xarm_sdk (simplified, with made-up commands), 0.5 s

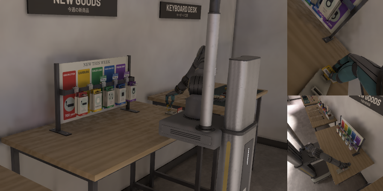R 446 -358 57, 6 0 -100, 100 0 6, 0, tips 13 33 104, 17 46 105, 3 45 106. Base. Camera -687 1516 622, 57 -79 -22, -81 -59 3
arm.set_servo_cartesian([445.8, -358.2, 57.1, 176.6, -0.1, 90.0])
arm.set_gripper_position(0)
arm.move_thumb(12.7, 33.3, 104.3)
arm.move_index(17.3, 45.8, 104.7)
arm.move_middle(3.4, 45.0, 105.6)
base.move(0.0, 0.0, 0.0)

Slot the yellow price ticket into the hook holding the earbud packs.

arm.set_servo_cartesian([446.2, -358.7, 86.1, 176.6, -0.2, 90.0])
arm.set_gripper_position(6)
arm.move_thumb(13.6, 43.3, 100.7)
arm.move_index(17.0, 40.1, 102.4)
arm.move_middle(3.7, 40.5, 103.6)
base.move(0.1, 0.0, 0.0)
